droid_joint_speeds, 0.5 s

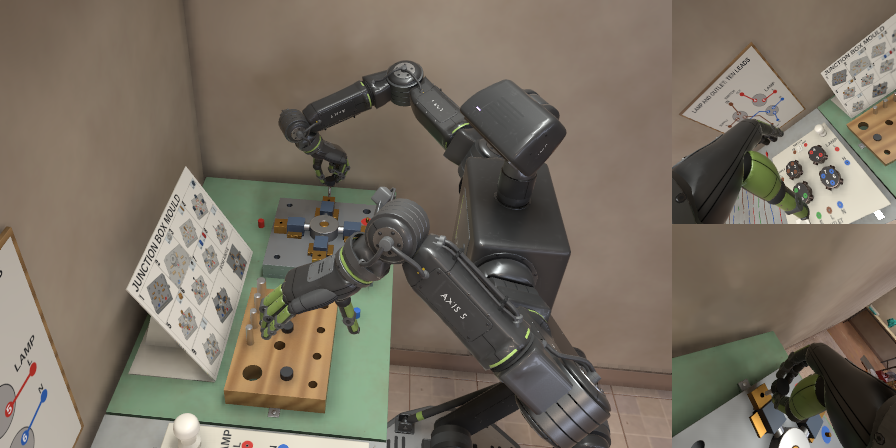R joints 111 55 -125 87 -79 110 -4, 407 -428 143, 0 0 -100, -86 -51 0, 20, tips 14 31 124, 23 65 125, 5 66 125, -10 43 56, -22 42 51. L joints 12 114 31 102 112 -89 24, 352 389 471, 0 0 -100, -100 0 0, 96, tips 15 12 123, 21 -106 124, 4 -106 125, -13 -107 122, -28 -104 102. Torso joints 421. Base. Camera 278 1019 1173, 6 -77 -63, -99 -10 3

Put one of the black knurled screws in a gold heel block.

[-0.05, -0.04, -0.01, -0.05, 0.00, -0.01, -0.01, 0.95, 0.000, 0.000, 0.000, 0.000, 0.000, 0.000, 0.000, 0.000, 0.000, 0.000, 0.000, 0.000, 0.000, 0.000, 0.000, 0.00, 0.00, 0.00, 0.00, 0.00, 0.00, 0.00, 0.00, 0.000, 0.000, 0.000, 0.000, 0.000, 0.000, 0.000, 0.000, 0.000, 0.000, 0.000, 0.000, 0.000, 0.000, 0.000, 0.000, 0.000, 0.000, 0.000]
